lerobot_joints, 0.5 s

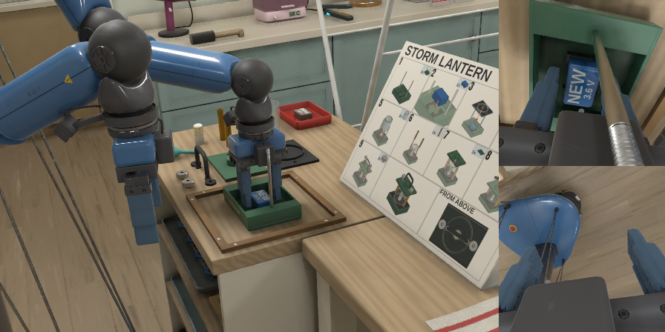R joints 27 -13 128 0 -114 -27, 312 -334 160, 1 0 -100, 0 -100 0, 94. L joints -33 23 60 0 -84 -42, 488 -52 30, 0 0 -100, -97 -26 0, 48. Torso joints 841. Base. Camera 404 -1068 539, 6 91 -40, 99 -10 -8
{"right_j1.pos": 27.1, "right_j2.pos": -13.1, "right_j3.pos": 128.0, "right_j4.pos": 0.0, "right_j5.pos": -114.3, "right_j6.pos": -27.3, "right_grip.pos": 100, "left_j1.pos": -33.3, "left_j2.pos": 23.2, "left_j3.pos": 60.3, "left_j4.pos": 0.1, "left_j5.pos": -83.5, "left_j6.pos": -41.9, "left_grip.pos": 51, "t1.pos": 840.7, "forward.pos": 0.0, "left.pos": 0.0, "turn_left.pos": 0.0}

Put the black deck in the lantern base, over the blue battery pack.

{"right_j1.pos": 27.1, "right_j2.pos": -13.1, "right_j3.pos": 128.0, "right_j4.pos": 0.0, "right_j5.pos": -114.3, "right_j6.pos": -27.3, "right_grip.pos": 100, "left_j1.pos": -32.8, "left_j2.pos": 22.7, "left_j3.pos": 65.1, "left_j4.pos": 0.1, "left_j5.pos": -87.9, "left_j6.pos": -42.4, "left_grip.pos": 51, "t1.pos": 840.7, "forward.pos": 0.0, "left.pos": -0.1, "turn_left.pos": 0.0}
